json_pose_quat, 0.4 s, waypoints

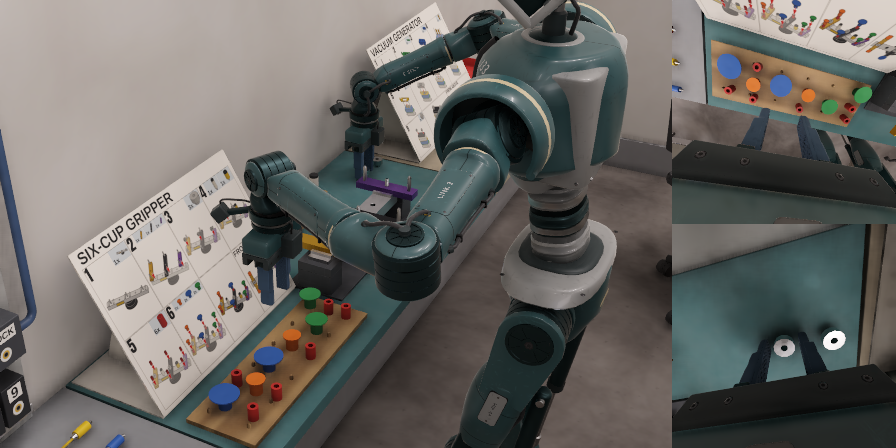R 517 -297 17, 0 -1 -100, 0 -100 1, 39. L 324 420 171, 0 0 -100, 2 -100 0, 40. Base. Camera -351 1486 1027, 40 -76 -50, -88 -47 0
{"right": {"position": [0.517, -0.297, 0.017], "rotation": [0.005, 1.000, -0.001, 0.000], "gripper": 0.039}, "left": {"position": [0.324, 0.420, 0.171], "rotation": [0.001, 1.000, 0.011, -0.002], "gripper": 0.040}, "base": [0.000, 0.000, 0.000]}

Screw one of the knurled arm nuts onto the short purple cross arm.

{"right": {"position": [0.517, -0.298, 0.017], "rotation": [0.006, 1.000, -0.001, 0.000], "gripper": 0.000}, "base": [-0.001, 0.000, 0.000]}
